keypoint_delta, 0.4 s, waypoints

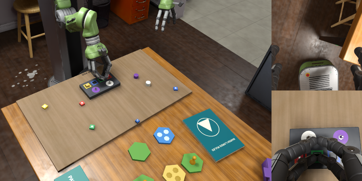R -90 767 832, 28 89 -36, -79 0 -61, 0, tips 18 -5 146, 18 7 146, -18 8 147, -18 -8 147. L 221 733 1236, 8 97 -24, -54 -15 -83, 126, tips 18 74 147, 18 -74 147, -18 -74 147, -18 74 147. Camera 832, 5 71 70, 100 -7 0

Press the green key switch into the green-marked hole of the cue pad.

R500505500t500503499i500495499m500495498r500505498 L500500500
